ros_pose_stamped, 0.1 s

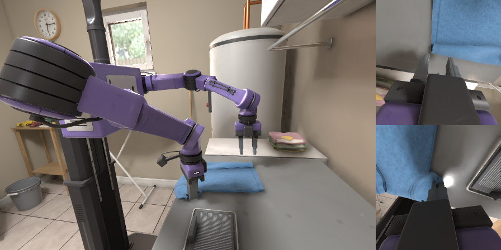R 417 -159 864, -2 4 -100, 49 -87 -5, 3. L 612 57 927, 3 0 -100, -100 1 -3, 40. Base. Camera 525 -628 1222, -22 94 -25, 98 21 -6
right_pose: {position: {x: 0.4167, y: -0.1589, z: 0.8639}, orientation: {x: -0.967, y: -0.254, z: 0.006, w: 0.023}}
right_gripper: {position: 0.0034}
left_pose: {position: {x: 0.6118, y: 0.0569, z: 0.9271}, orientation: {x: -0.704, y: 0.710, z: -0.010, w: 0.013}}
left_gripper: {position: 0.0405}
base: {forward: 0.0000, left: 0.0000, turn_left: 0.000}

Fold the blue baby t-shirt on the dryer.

right_pose: {position: {x: 0.4162, y: -0.1593, z: 0.8607}, orientation: {x: -0.967, y: -0.254, z: 0.008, w: 0.022}}
right_gripper: {position: 0.0006}
left_pose: {position: {x: 0.6194, y: 0.0549, z: 0.9049}, orientation: {x: -0.713, y: 0.701, z: 0.010, w: -0.009}}
left_gripper: {position: 0.0435}
base: {forward: 0.0001, left: 0.0000, turn_left: 0.000}
